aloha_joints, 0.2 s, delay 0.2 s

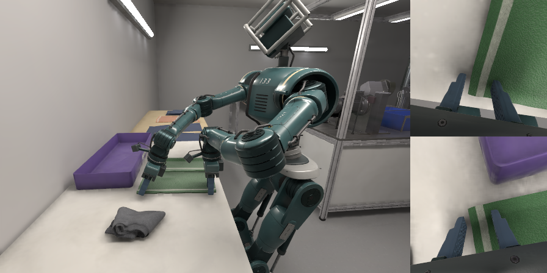R joints 76 -17 -102 43 62 -66 72, 577 116 868, 42 -2 -91, -5 -100 0, 40. L joints 70 43 -96 124 66 -82 80, 328 135 865, 0 0 -100, -5 -100 0, 40. Torso joints 433. Base. Camera 433 793 1276, -12 -95 -30, -99 12 1
[1.214, 0.755, -1.675, 2.159, 1.158, -1.429, 1.394, 0.36, 1.330, -0.288, -1.776, 0.745, 1.082, -1.150, 1.265, 0.36, 0.433, 0.000, 0.000, 0.000]

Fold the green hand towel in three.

[1.211, 0.754, -1.678, 2.152, 1.160, -1.430, 1.390, 0.01, 1.324, -0.302, -1.776, 0.719, 1.087, -1.151, 1.249, 0.02, 0.432, 0.000, 0.000, 0.000]
